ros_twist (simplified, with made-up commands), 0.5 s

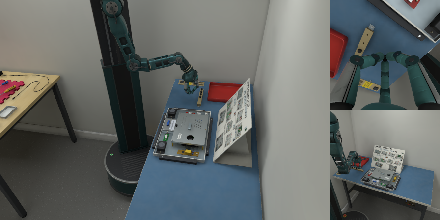R 186 386 99, 0 1 -100, -47 -88 -1, 8, tips 0 -12 152, 10 6 152, -12 7 151. Base. Camera 1478 -144 1043, -76 21 -62, 30 95 -5

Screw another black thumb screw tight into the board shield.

twist: {linear: {x: -0.001, y: -0.012, z: 0.004}, angular: {x: 0.00, y: 0.00, z: 0.00}}
gripper: {position: 0.000}
thumb: {thumb_x: 0.000, thumb_y: 0.000, thumb_z: 0.000}
index: {index_x: 0.000, index_y: 0.000, index_z: 0.000}
middle: {middle_x: 0.000, middle_y: 0.000, middle_z: 0.000}
cmd_vel: {linear: {x: 0.000, y: 0.000}, angular: {z: 0.000}}
